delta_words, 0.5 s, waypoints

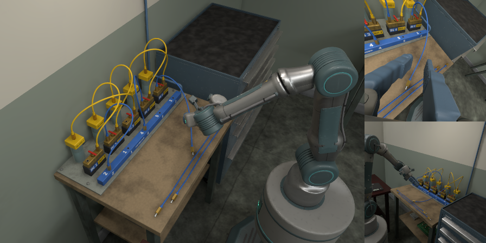R 82 855 912, -9 63 77, 97 -12 21, 30. Base. Camera 1051, 2 70 71, 100 -3 0

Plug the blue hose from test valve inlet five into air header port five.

R left 20 down 62 near 127 tipnear 37 tipright 7 B500500500
